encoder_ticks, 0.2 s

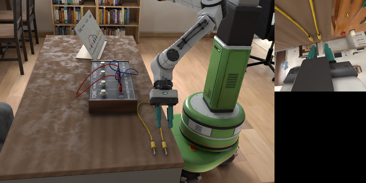R joints -114 92 115 79 -48 -46 101, 444 676 72, 3 70 -71, -100 5 0, 30. Torso joints 408. Base. Camera 667 1435 655, -13 -85 -50, -99 12 6
748,3094,3355,2947,1500,1530,3197,30,408,0,0,2048

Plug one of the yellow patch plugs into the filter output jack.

743,3085,3356,2948,1534,1547,3185,30,408,0,0,2048
